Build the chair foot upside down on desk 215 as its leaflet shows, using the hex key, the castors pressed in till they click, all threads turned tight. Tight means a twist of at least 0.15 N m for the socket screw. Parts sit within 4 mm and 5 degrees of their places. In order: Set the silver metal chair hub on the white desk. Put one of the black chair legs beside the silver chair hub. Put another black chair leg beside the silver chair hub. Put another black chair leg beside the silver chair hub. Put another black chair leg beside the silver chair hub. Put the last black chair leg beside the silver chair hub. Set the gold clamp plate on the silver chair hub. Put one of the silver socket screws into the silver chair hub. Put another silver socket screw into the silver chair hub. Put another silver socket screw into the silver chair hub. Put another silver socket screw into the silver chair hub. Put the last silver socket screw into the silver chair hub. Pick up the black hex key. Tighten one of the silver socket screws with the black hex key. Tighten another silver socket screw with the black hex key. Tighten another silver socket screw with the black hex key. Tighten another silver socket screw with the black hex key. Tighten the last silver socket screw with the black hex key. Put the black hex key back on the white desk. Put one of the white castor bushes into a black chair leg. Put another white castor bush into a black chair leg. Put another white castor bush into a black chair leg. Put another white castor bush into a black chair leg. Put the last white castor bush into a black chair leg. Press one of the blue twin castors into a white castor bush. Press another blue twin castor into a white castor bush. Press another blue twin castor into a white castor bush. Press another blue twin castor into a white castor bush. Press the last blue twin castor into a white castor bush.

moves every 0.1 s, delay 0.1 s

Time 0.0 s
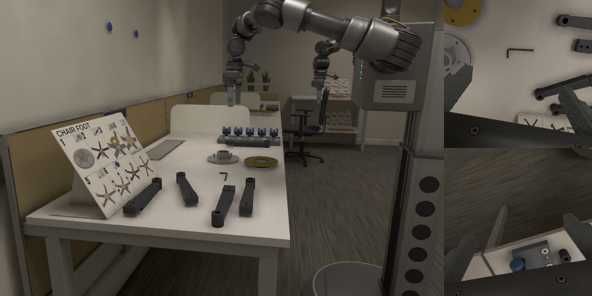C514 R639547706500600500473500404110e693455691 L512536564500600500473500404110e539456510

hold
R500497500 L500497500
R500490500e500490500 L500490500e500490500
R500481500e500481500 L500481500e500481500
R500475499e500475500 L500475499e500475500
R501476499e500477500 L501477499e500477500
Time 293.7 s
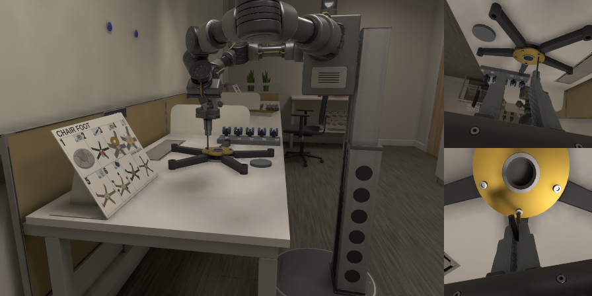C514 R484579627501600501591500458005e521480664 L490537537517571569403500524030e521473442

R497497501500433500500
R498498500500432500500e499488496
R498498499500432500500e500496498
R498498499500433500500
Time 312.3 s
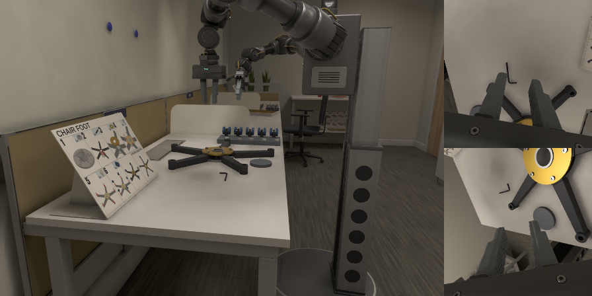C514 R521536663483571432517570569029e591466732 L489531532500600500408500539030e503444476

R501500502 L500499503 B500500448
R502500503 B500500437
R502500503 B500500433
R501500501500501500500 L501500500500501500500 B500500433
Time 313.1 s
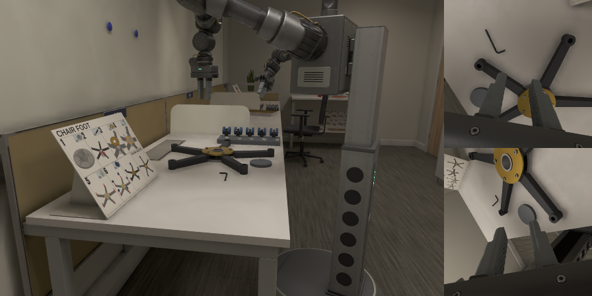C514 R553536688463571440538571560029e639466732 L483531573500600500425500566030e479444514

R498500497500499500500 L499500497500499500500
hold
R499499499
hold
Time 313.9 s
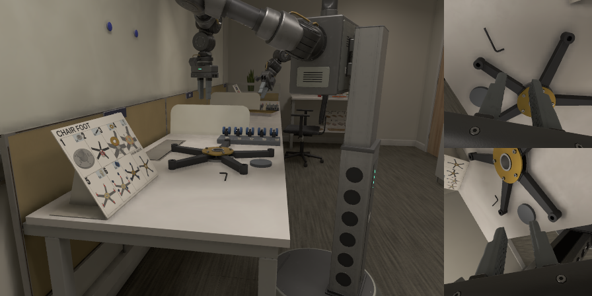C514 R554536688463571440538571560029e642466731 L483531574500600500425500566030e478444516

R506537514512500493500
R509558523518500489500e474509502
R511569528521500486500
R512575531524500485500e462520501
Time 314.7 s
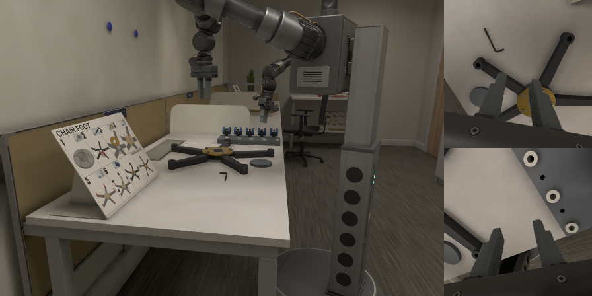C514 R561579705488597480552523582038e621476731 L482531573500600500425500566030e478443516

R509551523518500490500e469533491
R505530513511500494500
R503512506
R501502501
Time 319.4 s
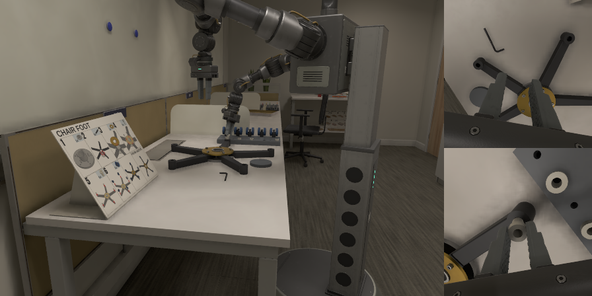C514 R510595706481596478559529575021e576496710 L482531573500600500425500566030e478443516

R500503499506500496500
R499503498511500491500
R498504497515500488500
R498505497516500487500
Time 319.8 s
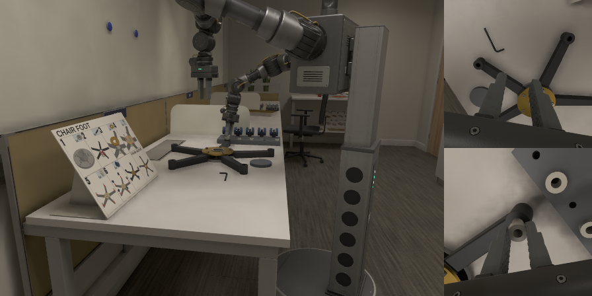C514 R509596705488598486560518578021e572496707 L483531573500600500425500566030e478443516

R498504498513500490500
R499501499508500495500
R500500500503500498500
hold
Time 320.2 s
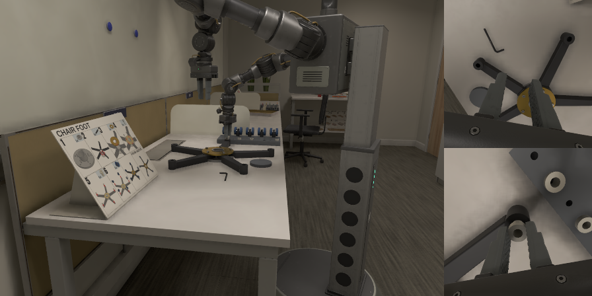C514 R509597704499600501561500579021e562496696 L482531573500600500425500566030e478443516

R500500500
hold
R500505500
R500509500
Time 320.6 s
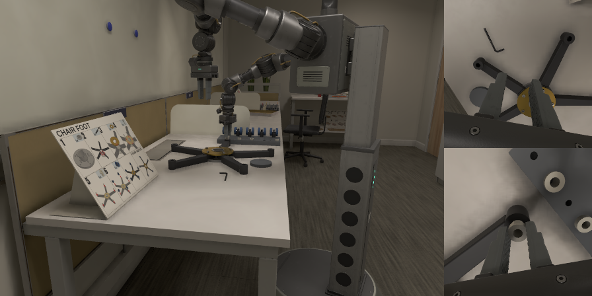C514 R509597704499600501561500579021e562496696 L482531573500600500425500566030e478443516

R501509500
R500506500500500500517
hold
R500501500
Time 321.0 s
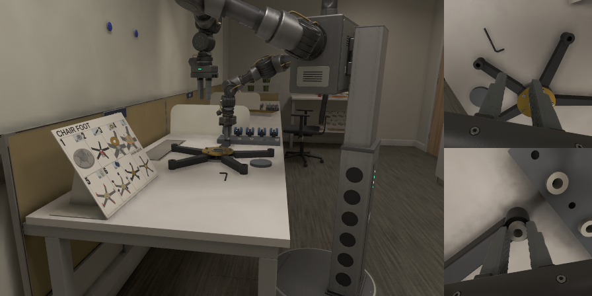C514 R509600704500600501561500579030e561498694 L482531573500600500425500566030e478443516

hold
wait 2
R500494500
R501489500
R504487500
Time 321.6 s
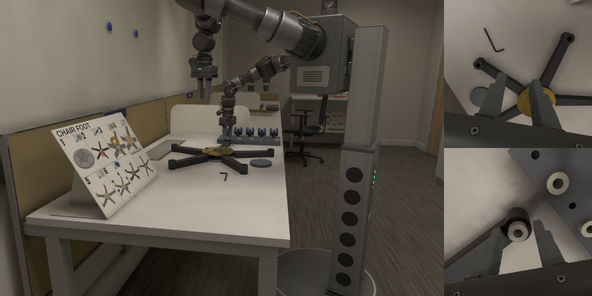C514 R509600704500600501561500579038e561498694 L482531573500600500425500566030e478443516

R511489501
R530492502500501500500
R550494504500502500500
R564497505499503500500
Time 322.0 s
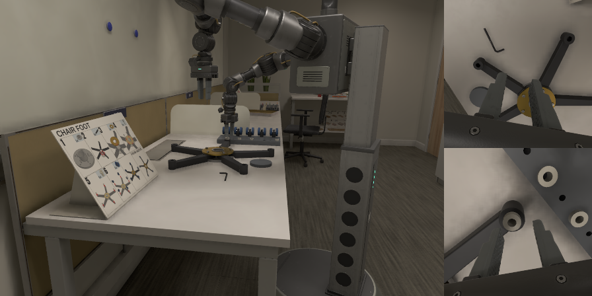C514 R513596705499600501562499579038e566493701 L482531573500600500425500566030e478443516

R569499505499503500500e555490545
R569501505499503500500
R570502505
R570502505499503499500
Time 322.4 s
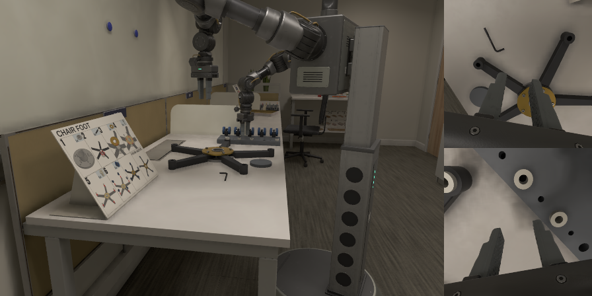C514 R537595707499600501564500576038e586490718 L483531574500600500425500566030e478444516

R570502505499503499500
R569502505499503499500
R567502504500502499500e556496516
R558502503500502499500e550495512
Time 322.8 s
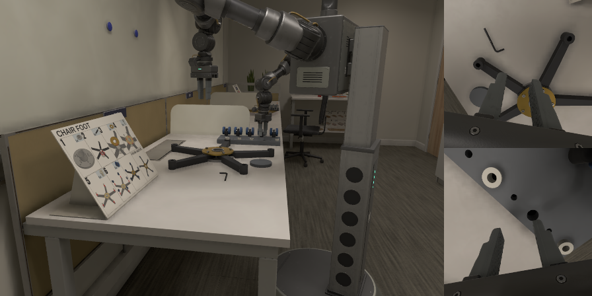C514 R564596709499600501567500574038e609489728 L482531573500600500425500566030e478444516

R547502503500502500500
R528501502
hold
hold
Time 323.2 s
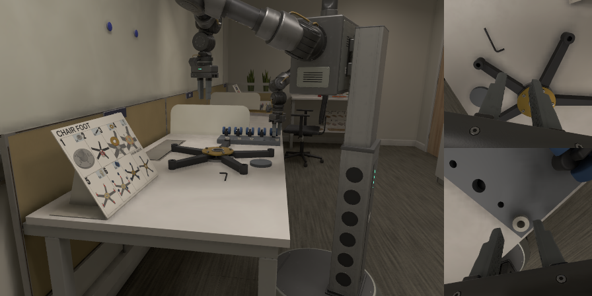C514 R582596710499600501569500572038e625488731 L483531573500600500425500566030e478444516

hold
hold
hold
R500507500
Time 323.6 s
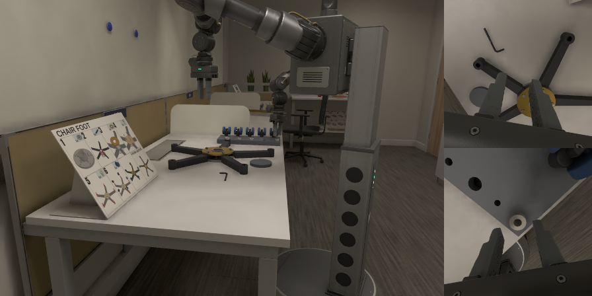C514 R583596710500600501569500572038e625488731 L482531573500600500425500566030e478444516

R499514500
R499518500
R499516500
R500511501
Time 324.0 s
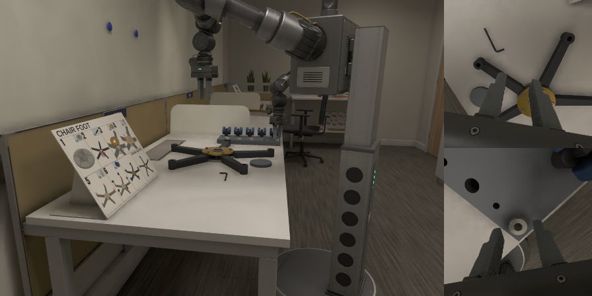C514 R582600710500600500569500572038e624491731 L482531573500600500425500566030e478444516

R500506500
hold
hold
hold
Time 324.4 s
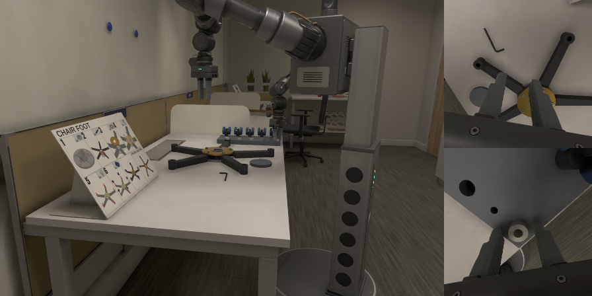C514 R582603710500600501569500572038e623493731 L482531573500600500425500566030e478444516

R500500500500500500462
hold
hold
hold
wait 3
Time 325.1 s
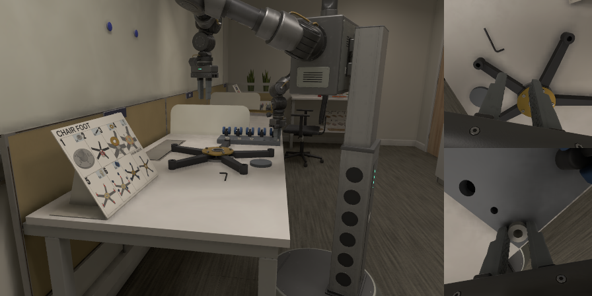C514 R582604710500600501569500572023e623493731 L482531573500600500425500566030e478444516

hold
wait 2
R500485500
R499472498
R496470491499500501500
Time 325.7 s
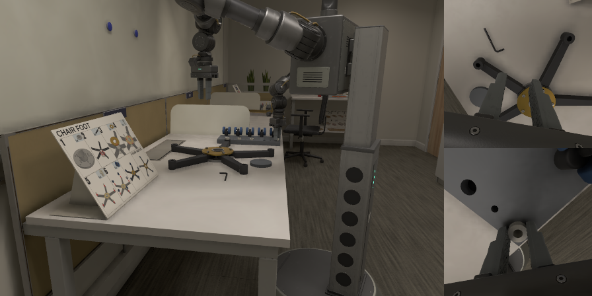C514 R582601710499600501569500572022e624492731 L482531573500600500425500566030e478444516

R492479479497500501500
R485488461495500503500e484498498
R478492445494500505500e473501496
R476495435493500506500
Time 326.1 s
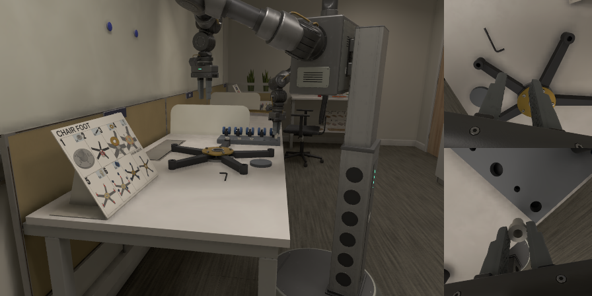C514 R578593700497600497569505572022e623488731 L483531573500600500425500566030e478444516

R477496431493500507500
R480497430493500507500
R482497430493500507500
R484497431493500506500e459518484
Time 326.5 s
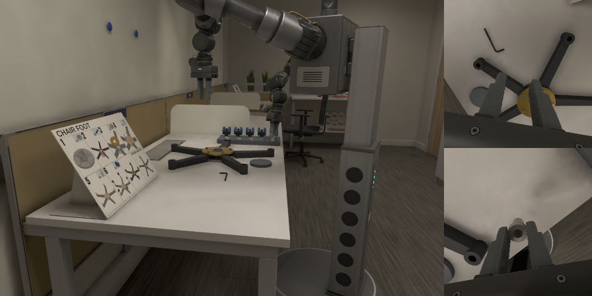C514 R570591675488599488568517571022e610492728 L482531573500600500425500566030e478444516

R486497433493500506500e458518480
R489497442494500505500
R493498453495500504500
R497499472
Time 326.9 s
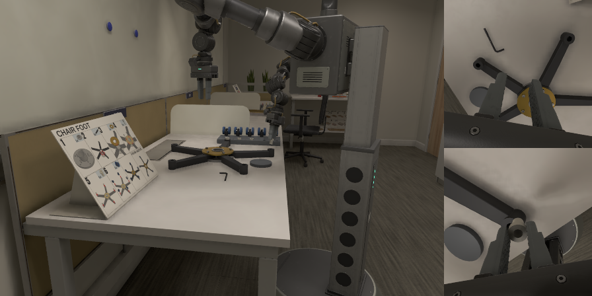C514 R565590651481596481567527570022e595499721 L482531573500600500425500566030e478444516

hold
R500500499
hold
hold
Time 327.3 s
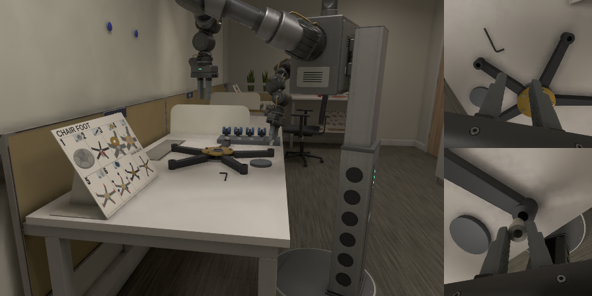C514 R564590646480596479566529569022e590502718 L482531573500600500425500566030e478444516

R500508500501500501500
R499515499501500502500
R500515500
R500509501
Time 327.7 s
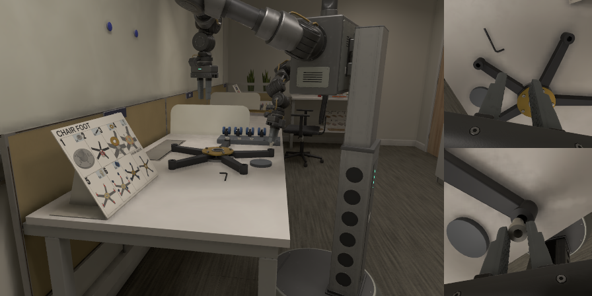C514 R564594646479596480566529569022e591504718 L482531573500600500425500566030e478444516

R502504502
R502502502
R501502502502500499500
R500502500503500497500
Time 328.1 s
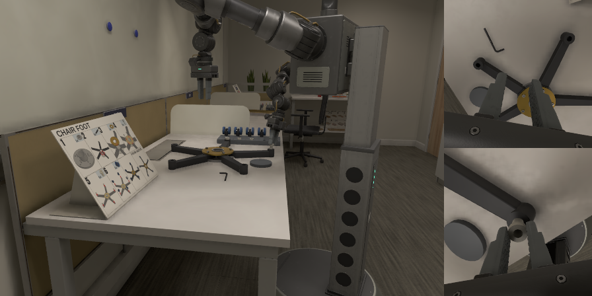C514 R565596646478595480566530569022e593506718 L482531573500600500425500566030e478444516

R499503498508500493500
R498503498512500489500
R497504497515500486500
R497504498514500487500e444487454
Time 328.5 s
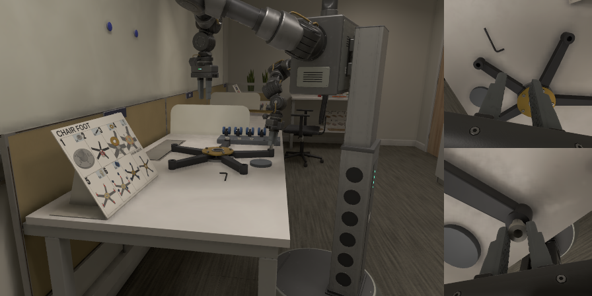C514 R564597646488599490568515572022e581504711 L482531573500600499425500566030e478444516

R498502498510500491500
R499500500505500496500
R500500500
hold
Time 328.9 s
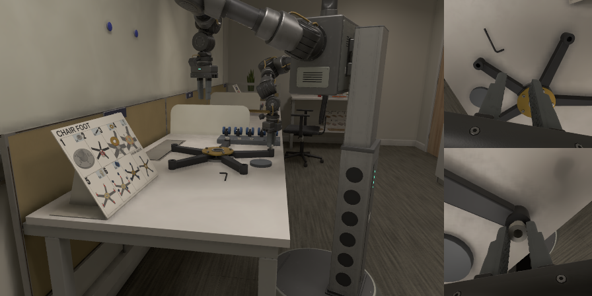C514 R563597645499600502569499572022e565501699 L482531573500600500425500566030e478444516

hold
R500505500
R500509500
R500509500
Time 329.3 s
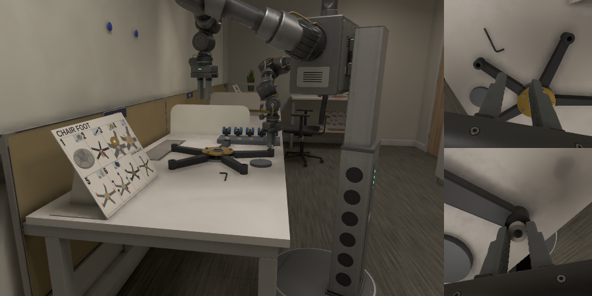C514 R563599645499600502569500573022e565501699 L482531573500600500425500566030e478444516

R500506500500500500516
hold
R500501500
hold
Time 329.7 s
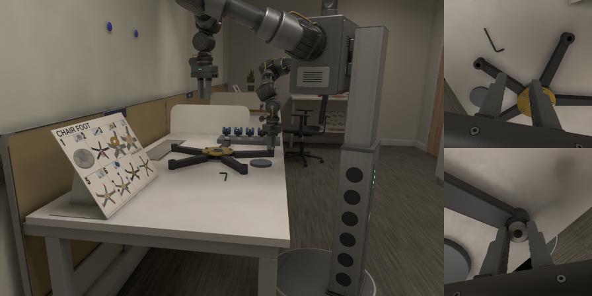C514 R563601645499600502569500572031e566503699 L482531573500600500425500566030e478444516

hold
hold
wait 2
R500494500
R500488500
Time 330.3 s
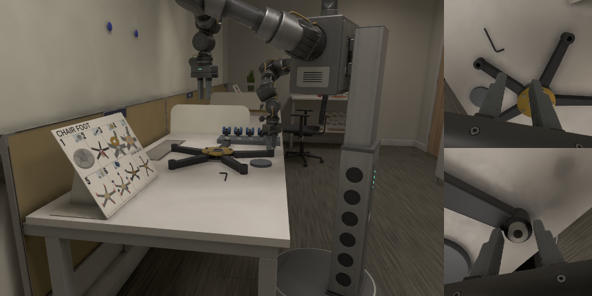C514 R563601645499600502569500572038e566503699 L482531573500600500425500566030e478444516

R500484502
R499481506500499500500
R497467518500497500500
R495452530500494500500
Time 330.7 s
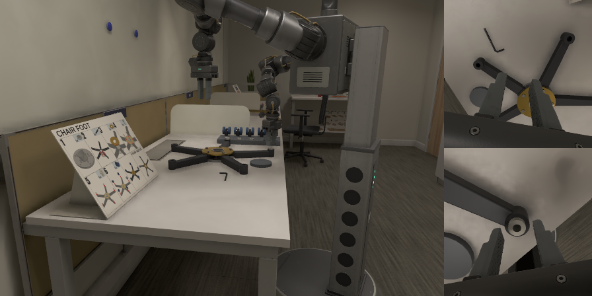C514 R563594647498600502568500573038e566499700 L482531573500600500425500566030e478444516

R494442540500493499500e525439534
R494440542499492499500e533437533
R494440543499492499500
R493439544500492499500
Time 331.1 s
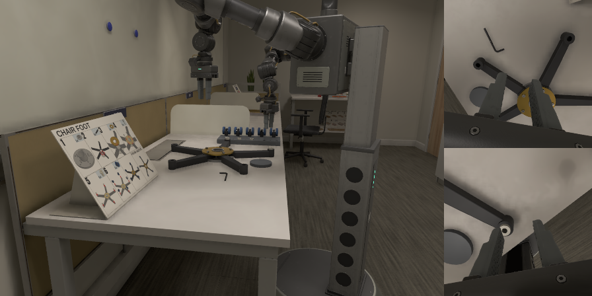C514 R561573661499600501561500579038e574479711 L482531573500600500425500566030e478444516

R494441544500492499500
R492440544500492499500
R493440544500492499500e546453511
R493442543500492499500e542449503
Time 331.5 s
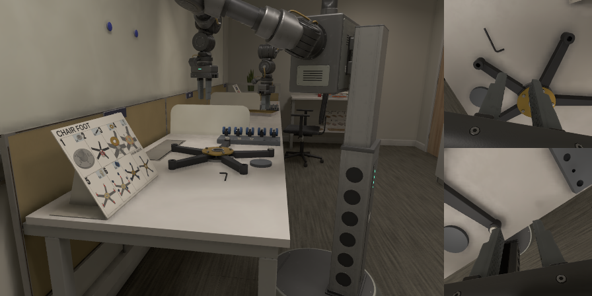C514 R558550678499600500553500585038e591459720 L482531573500600500425500566030e478443516

R494448538500493500500e536457499
R495457530500494500500
R497475518
R499490508
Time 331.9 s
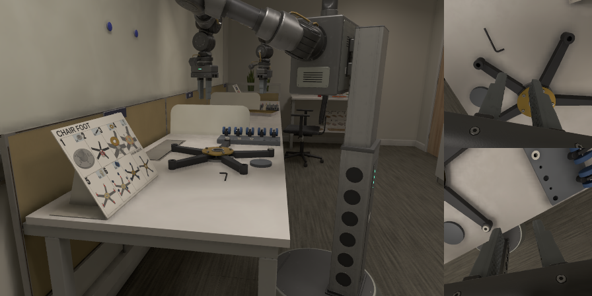C514 R556532691499600500545500589038e606444721 L483531573500600500425500566030e478444516

hold
hold
hold
B500500498
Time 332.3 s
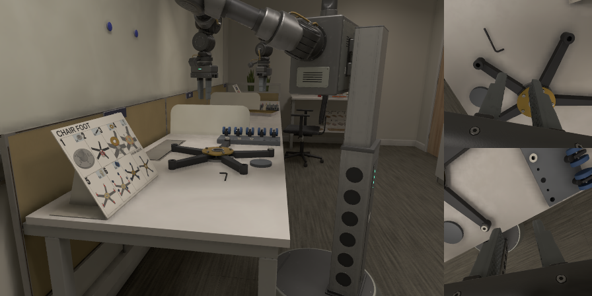C514 R556531692500600500544500590038e607442721 L482531573500600500425500566030e478444516

B500500493
B500500486
R500500501 B500500477
R501500501 B500500469
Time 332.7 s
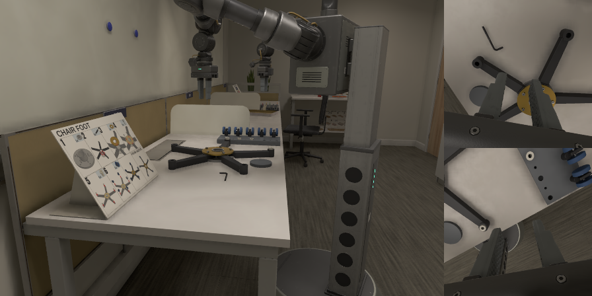C514 R559531693500600500547500588038e609442721 L482531577500600500426500568030e477444518

B500500462
L501500501 B500500455
B500500449
R501500501 B500500443
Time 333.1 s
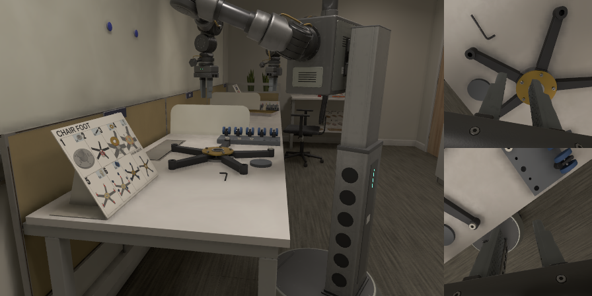C514 R574531699500600500557500582038e625442721 L484531592500600500435500576030e472444533

L500499501 B500500436
B500500430
L501499501 B500500426
R502500500 B500500423
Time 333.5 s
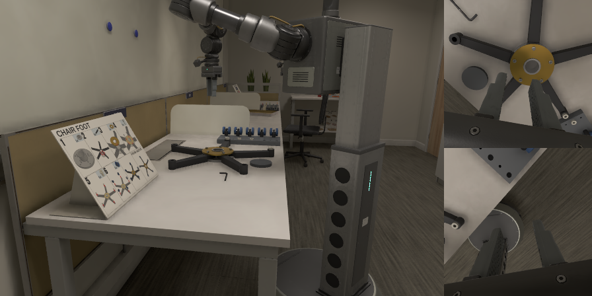C514 R598531705500600500571500570038e652442716 L490531617500600500450500587030e467444559

L501500500 B500500419
B500500416
B500500413
B500500413
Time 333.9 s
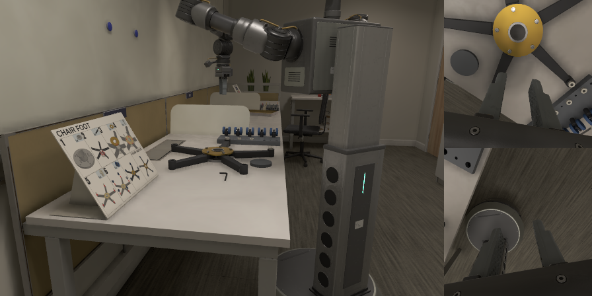C514 R630531705500600500586500552038e684443704 L503531645500600500472500596030e468444594

B500500412
B500500411
B500500412
B500500414
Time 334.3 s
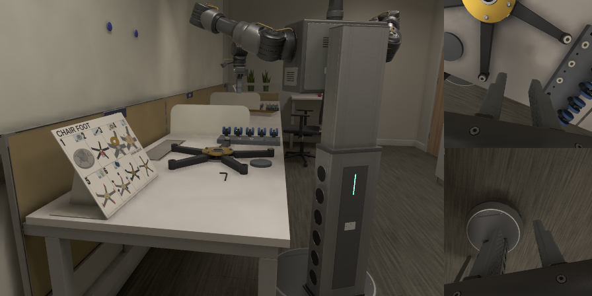C514 R662531697500600500596500529038e715443683 L525531670500600500497500600030e478444630

B500500416
B500500418
B500500424
B500500427
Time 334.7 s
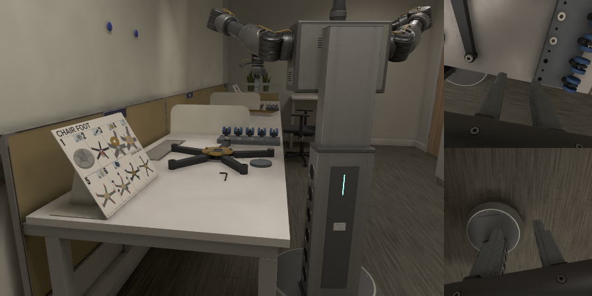C514 R691531682500600500600500505038e738443655 L551531689500600500521500598030e496444661

B500500432
B500500436
R499499500 B500500443
B500500451
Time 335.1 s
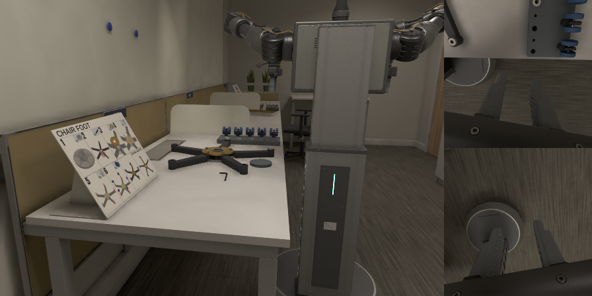C514 R710531666500600500599500486038e752443629 L574531699499600500539500592030e516444683

L498500500 B500500457
L498500500 B500500464
R499500501 B500500471
B500500478
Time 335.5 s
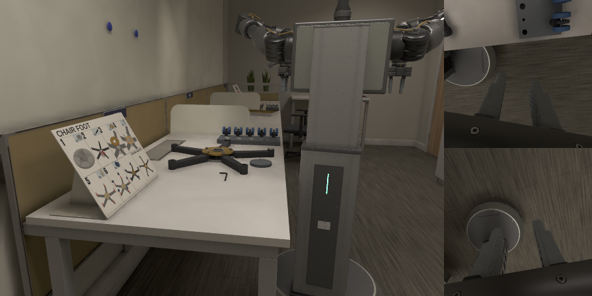C514 R720530654500600500597500474038e758442611 L589531703499600500550500587030e530444695

L499500500 B500500487
R499500500 B501500494
L498500500 B506500499
B517500501
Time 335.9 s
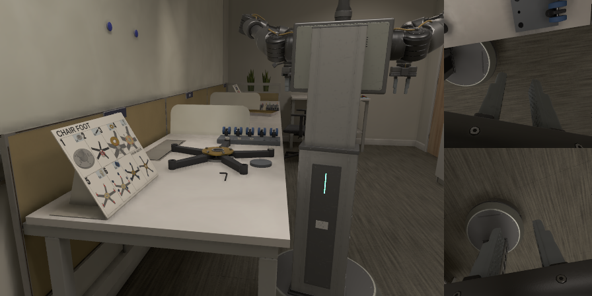C514 R723531650500600500596500471038e759442605 L594531704499600500553500585030e536444699

B530500503
B542500503
B552500504
B560500504
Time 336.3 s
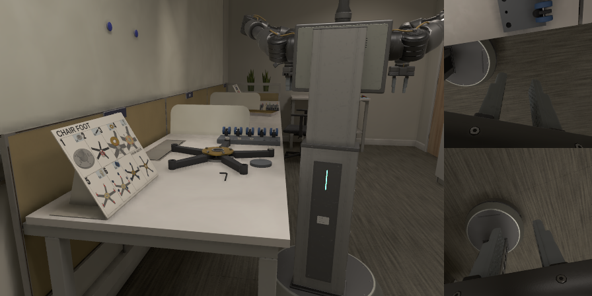C514 R727530663500600501596500471038e763442616 L598531716500600500552500585030e539444708

B565500504
B567500504
B568500504
B565500504
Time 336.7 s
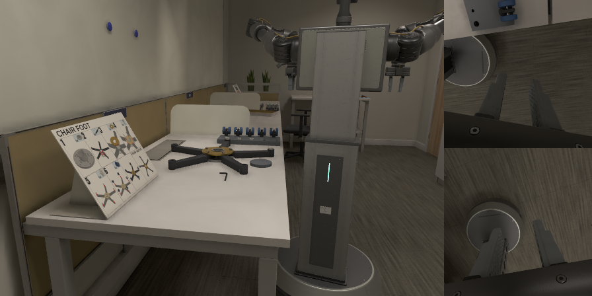C514 R737530689500600500596500472038e773442641 L607531741500600500551500586030e548444732

B558500504
B551500504
B542500503
R498498497 B530500502
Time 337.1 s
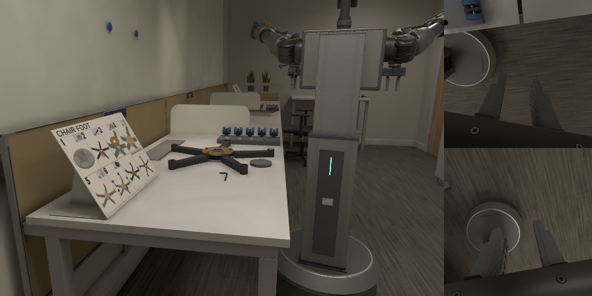C514 R745531713500600500596500473038e781442666 L614532763499600500550501586030e556444754

B517500501
B505500502
B500500508
B499500519
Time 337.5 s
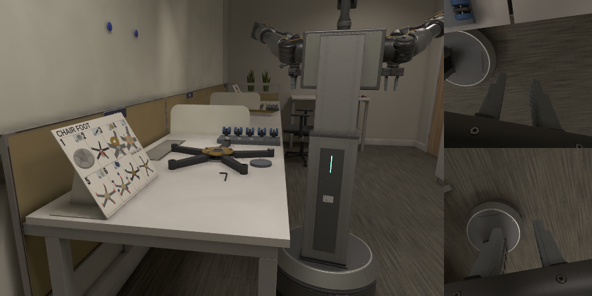C514 R746531719500600500597500474038e784442675 L615531769499600500550501587030e558444761

B500500532
R499500503 L498501502 B500500543
B500500552
R498500501 B500500561
